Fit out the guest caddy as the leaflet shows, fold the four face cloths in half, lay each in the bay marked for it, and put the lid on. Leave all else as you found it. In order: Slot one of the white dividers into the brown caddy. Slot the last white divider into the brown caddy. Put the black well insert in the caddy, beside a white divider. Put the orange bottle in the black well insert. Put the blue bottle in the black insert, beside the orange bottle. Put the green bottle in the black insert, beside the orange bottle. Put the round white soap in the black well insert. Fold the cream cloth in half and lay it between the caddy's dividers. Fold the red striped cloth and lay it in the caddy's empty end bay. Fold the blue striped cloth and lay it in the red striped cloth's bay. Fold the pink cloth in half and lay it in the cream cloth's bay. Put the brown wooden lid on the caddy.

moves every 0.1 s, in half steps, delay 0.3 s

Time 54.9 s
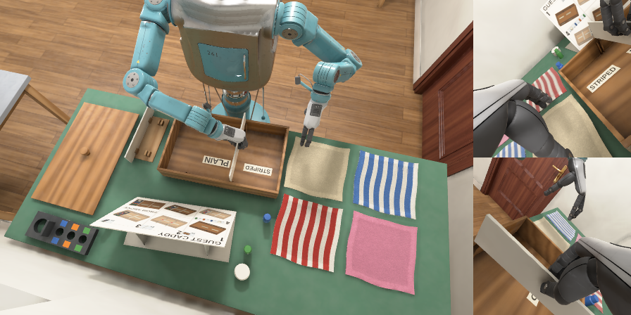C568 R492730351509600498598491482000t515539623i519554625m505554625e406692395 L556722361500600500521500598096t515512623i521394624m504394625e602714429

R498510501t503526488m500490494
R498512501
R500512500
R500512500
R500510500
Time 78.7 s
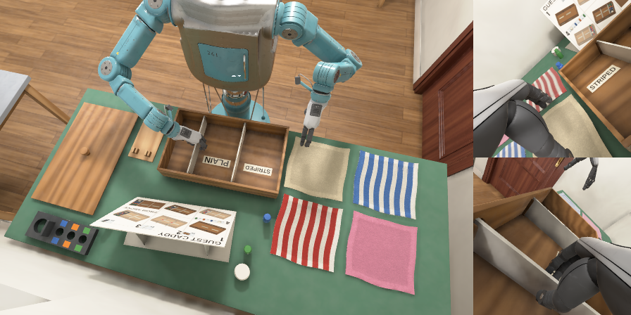C568 R448750361505600500596495472027t515526624i521568625m504567625e374700418 L556722361500600500521500598096t515512623i521394624m504394625e602714429

R500442500497508502500t500497500i500503500m500503500
R501442502492516507500
R501442502490522510500t500497500i500503500m501503500
R502442503486526512500
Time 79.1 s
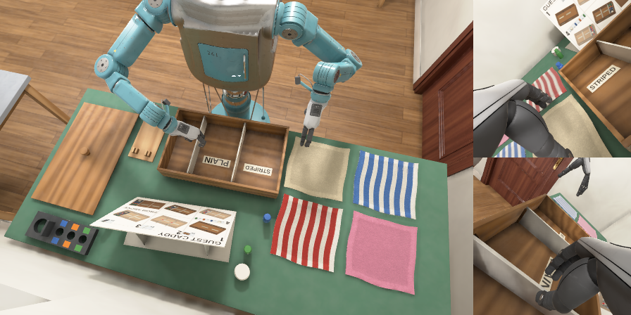C568 R448740361505600499596495472030t515524624i521569625m504569625e372696417 L556722361500600500521500598096t515512623i521394624m504394625e602714429

R504444502485526511500t500497500i500503500m500502500
R503452501487524510500i500502500m500502500
R500462500491518508500e499474491
R501478502495510503500
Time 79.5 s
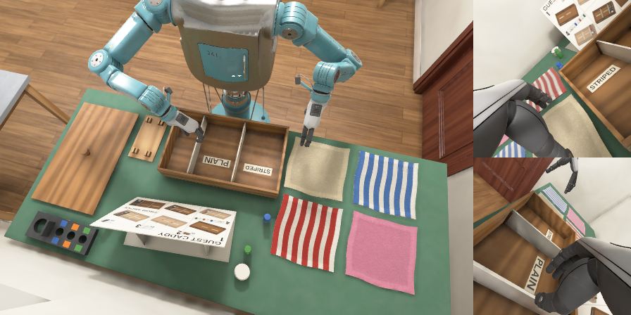C568 R448728361498600492591498458036t515521624i521572625m504573625e370690416 L556722361500600500521500598096t515512623i521394624m504394625e602714429

hold
hold
hold
B499498502
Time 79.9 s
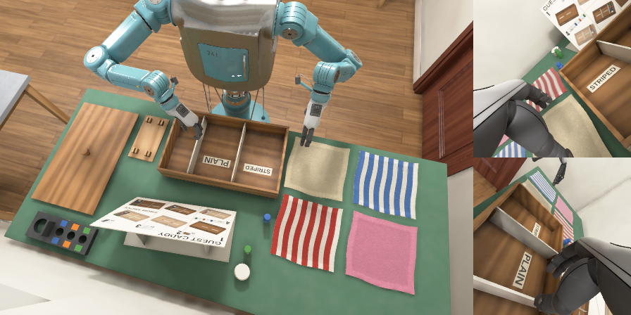C568 R448720361491598485585500447040t515519624i521574625m504574625e369685415 L556722361500600500521500598096t515512623i521394624m504394625e602714429

B498492510
B496483520
B493473531
B491465541
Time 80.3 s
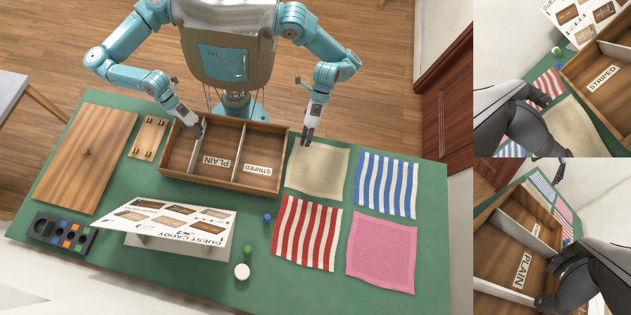C568 R448720361491599485585499447040t515519624i521574625m504574625e369686415 L556722361500600500521500598096t515512623i521394624m504394625e602714429

B489457550
B488451558
B487445565
B486440570
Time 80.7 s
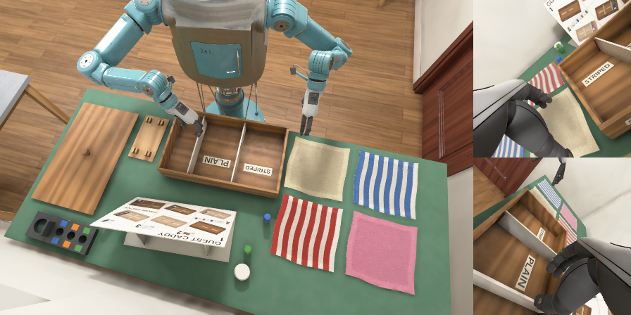C568 R448720364493599484590499456040t515519624i521574625m504574625e365686409 L555722375500600500510500599096t515512623i521394624m504394625e595714444

B486436574
B486434577
B485433579
B485433579
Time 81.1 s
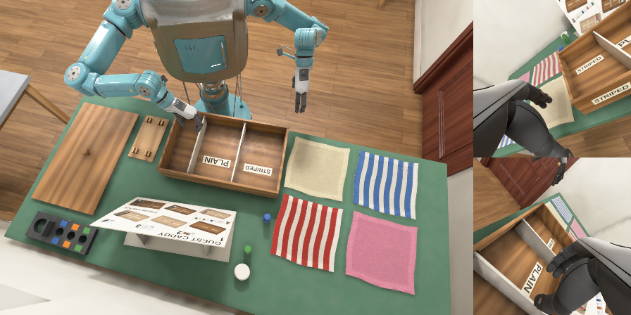C568 R446720368496599483597499475040t515519624i521574625m504574625e356686397 L549722400500600500490500600096t515512623i521394624m504394625e575714475

B486434577
B486437573
B487441569
B488446563
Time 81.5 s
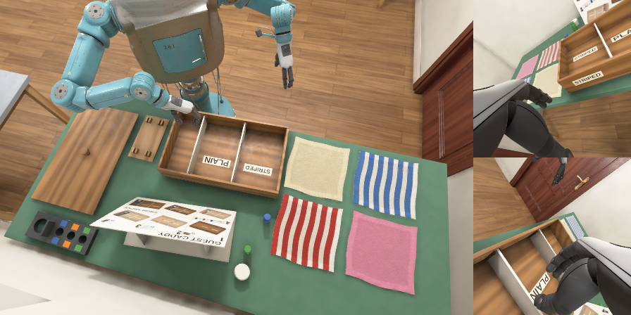C568 R443720373500599483600499499040t515519624i521574625m504574625e349686379 L536721429500600500467500594096t515512623i521394624m504394625e543714507

B489452556
B490460548
B491468539
B493476529
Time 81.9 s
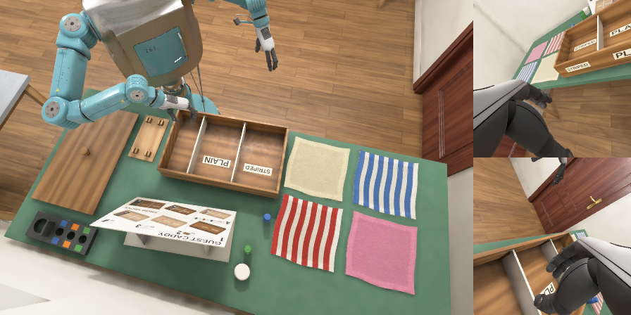C568 R440720375504599483598499519040t515519624i521574625m504574625e346686362 L519721449500600500449500586096t515512623i521394624m504394625e509714528

B496485518
B498493508
hold
R503500501
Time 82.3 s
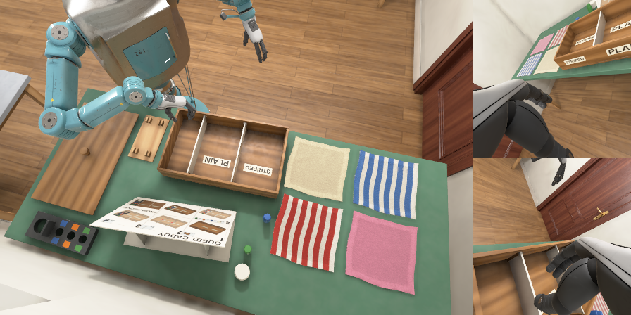C568 R438720377506599484595499530040t515519624i521574625m504574625e346686352 L509721459500600500439500580096t515512623i521394624m504394625e488714537

hold
hold
hold
hold
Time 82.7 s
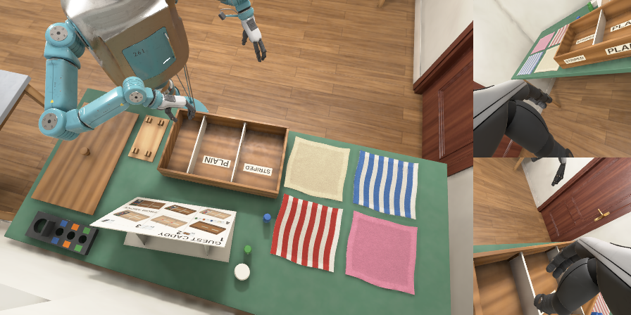C568 R438720377506599484595499530040t515519624i521574625m504574625e346686351 L508722459500600500439500579096t515512623i521394624m504394625e485714538

R488500495
R478500490500502500500
R466500485497504499500
R460500484497504499500
R453502479498504501500
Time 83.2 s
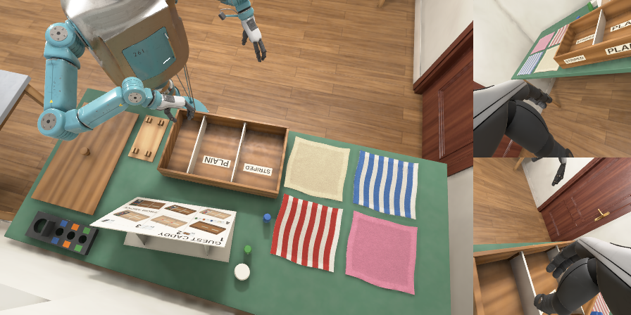C568 R437720376506599484595499530040t515519624i521574625m504575625e346685351 L508722459500600500439500579096t515512623i521394624m504394625e485714538

R447502475498506501500
R438500473496506500500
R432498470496506500500
R425500467497508499500
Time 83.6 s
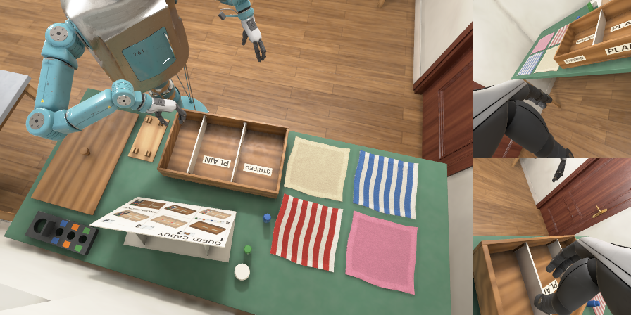C568 R428720372506598482596500527040t515519624i521574625m504575625e337685351 L508722459500600500439500579096t515512623i521394624m504394625e485714538

R423500466497508499500
R420500465496508500500
R420502465497508502500
R420502465497508502500
